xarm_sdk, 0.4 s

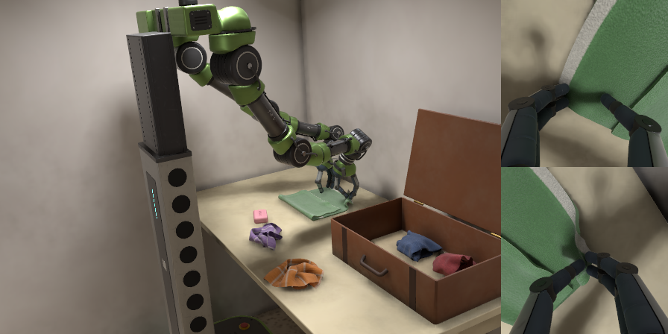R 588 -56 50, 13 1 -99, 76 -64 10, 0, tips 0 -8 146, 12 9 147, -12 9 147. L 605 135 19, 0 0 -100, -93 -37 0, 46, tips 0 33 146, 12 -30 146, -12 -30 146. Base. Camera -509 -1608 815, 38 87 -31, 90 -43 -9
right.set_servo_cartesian([588.0, -56.4, 49.8, 174.3, -5.2, 50.2])
right.set_gripper_position(0)
right.move_thumb(0.0, -7.6, 145.6)
right.move_index(11.5, 8.9, 147.4)
right.move_middle(-11.5, 9.2, 147.5)
left.set_servo_cartesian([605.5, 135.1, 19.0, 180.0, 0.1, -68.4])
left.set_gripper_position(310)
left.move_thumb(0.0, 32.7, 145.7)
left.move_index(11.5, -30.4, 146.4)
left.move_middle(-11.5, -30.3, 146.2)
base.move(0.0, 0.0, 0.0)

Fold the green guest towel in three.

right.set_servo_cartesian([588.8, -56.2, 49.4, 174.3, -5.2, 50.2])
right.move_thumb(0.0, 9.2, 137.3)
right.move_index(11.5, -5.0, 140.5)
right.move_middle(-11.5, -5.1, 140.7)
left.set_servo_cartesian([605.0, 134.8, 16.0, 179.9, 0.2, -68.4])
left.set_gripper_position(258)
left.move_thumb(0.0, 27.8, 145.7)
left.move_index(11.5, -26.8, 147.3)
left.move_middle(-11.5, -26.6, 147.2)
